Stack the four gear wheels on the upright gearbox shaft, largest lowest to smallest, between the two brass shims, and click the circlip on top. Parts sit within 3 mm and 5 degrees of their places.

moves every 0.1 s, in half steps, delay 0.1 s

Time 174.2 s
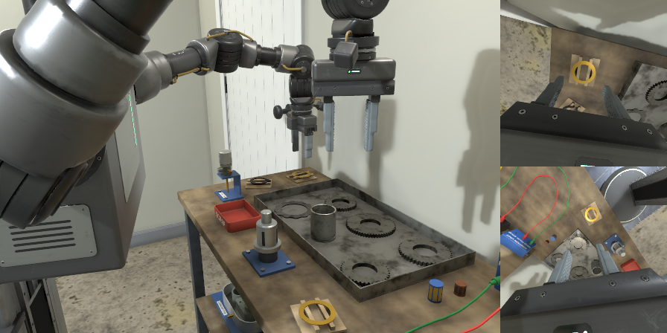C519 R539548395500600500404500528046e513460338 L537597558500600500539500408072e481513539

R539538500500594500500
R543540497500596500500
R541540497499596498500
R539538498499596498500
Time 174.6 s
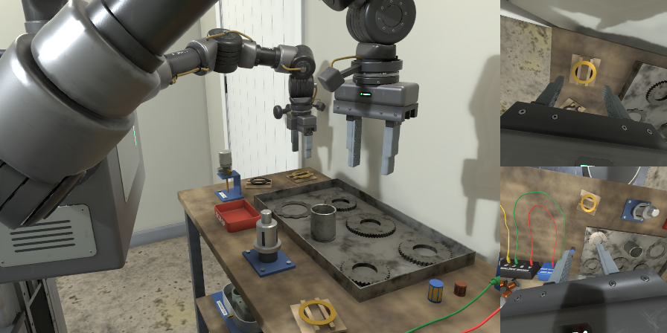C519 R547556394500600500445500584046e521469339 L537597558500600500539500408072e480513540

R537538500499596498500
R539540500500596500500
R541540499500594500500e525540510
R541538497500596500500e518532512
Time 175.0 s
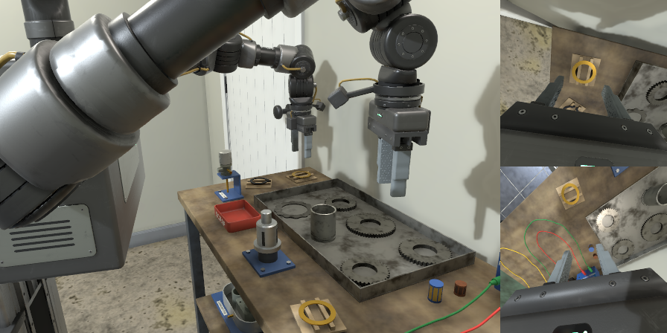C519 R556564394499600500512500599046e527478341 L537597558500600500539500408072e480513540

R539538498499596498500e520536511
R539538498499596498500e523544510
R539538498500594500500e522544513
R539538498500592500500
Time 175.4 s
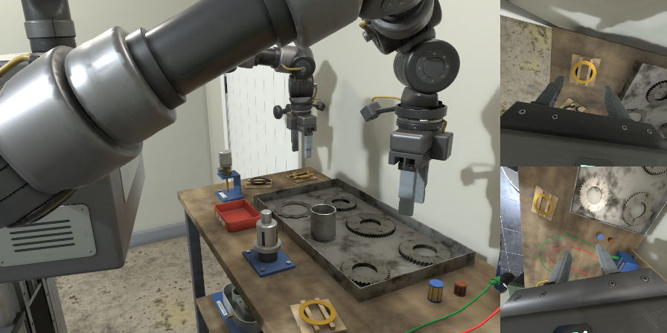C519 R564573394499600500574500567046e532487343 L537597558500600500539500408072e480513540

R531530500499574498500
R521520501499552498500
R510510499500528500500
R504504499500510500500
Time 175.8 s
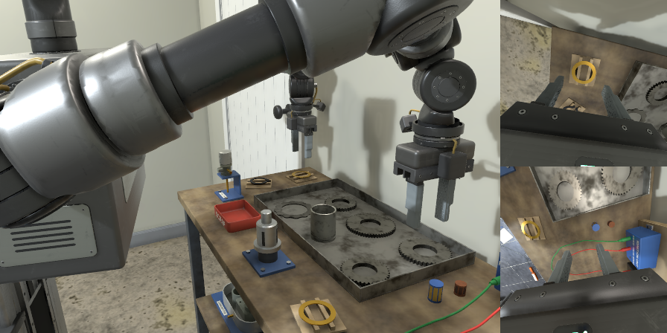C519 R569577394500600500595500532046e534493345 L537597558500600500539500408072e480513540

hold
hold
L499526498
L497552497
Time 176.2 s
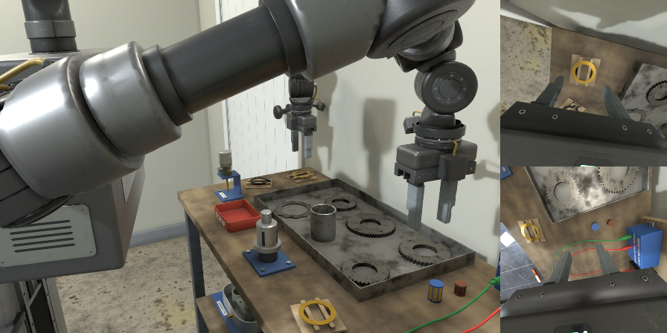C519 R569578394500600500595500531046e534493345 L537599558500600500539500408072e481514540

L498566499
L500566500
L499552498
L499534498
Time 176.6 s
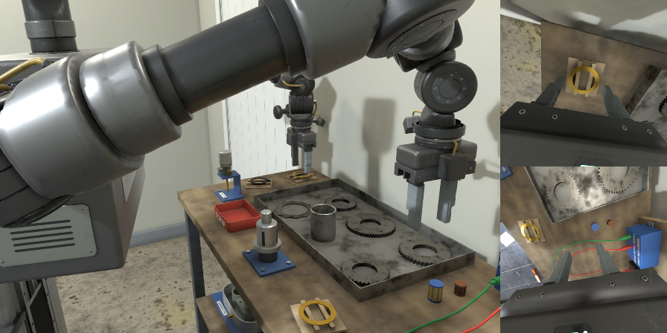C519 R570578394500600500595500531046e534493345 L537612558500600500539500408072e482522540

L500516500
L500504500
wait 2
L500500500498500501482
hold
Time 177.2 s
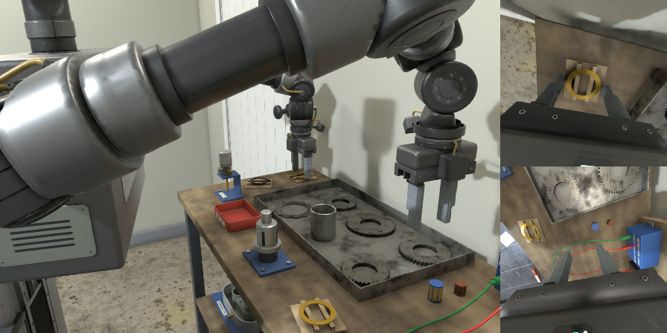C519 R569578394500600500595500531046e534493345 L537615558500600500539500408072e482524539

hold
hold
L498496499
L499474498
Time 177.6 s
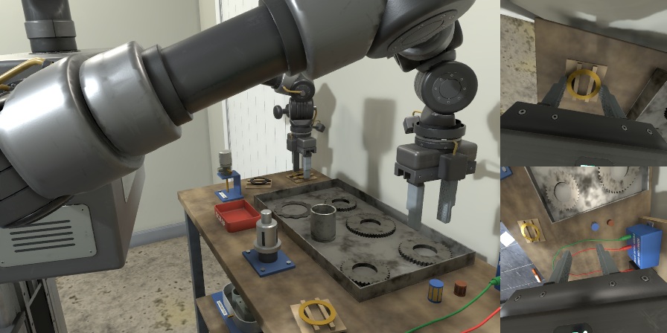C519 R569578394500600500595500531046e534493345 L537615558500600499539500408061e482524539

L498452494502500499504
L491444465500510500500
L482450432500522500500e471456516
L477462405500530500500
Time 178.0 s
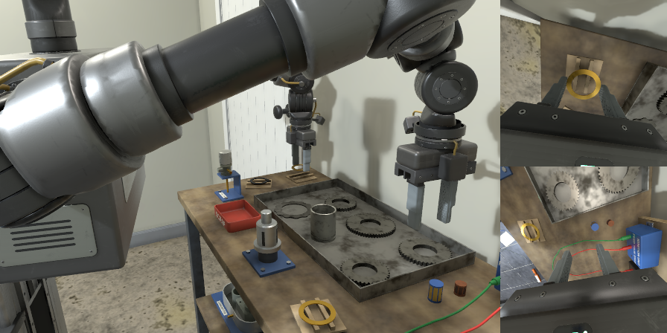C519 R569578394500600500595500531046e534493345 L536606553500600500534500406061e477516542

L473474389499534502500
R500500500 L473478383498538501500e488476503
L473480381498538501500e502464491
L470480380498538501500e509468487
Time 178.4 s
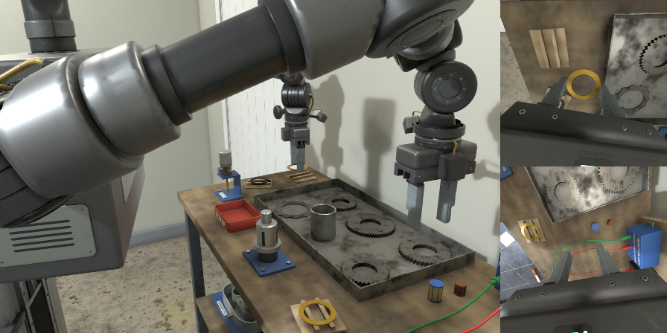C519 R569578394500600500595500531046e534493345 L530600530501600500509500400061e474510543

L470478380499538502500e518476483
L470478380499538502500e527478476
L470480380499538502500e537480467
L472480379498538501500e542480462
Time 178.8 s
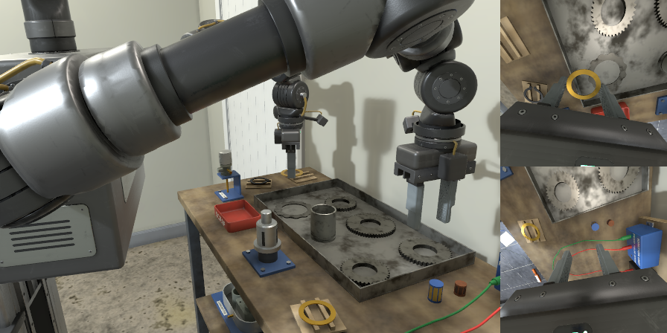C519 R569578394500600500595500531046e534493345 L523595505500600500482500402061e479505538

L472480379498538501500e547474452
L471480382498538501500
L472480379499538502500
L472480379499538502500
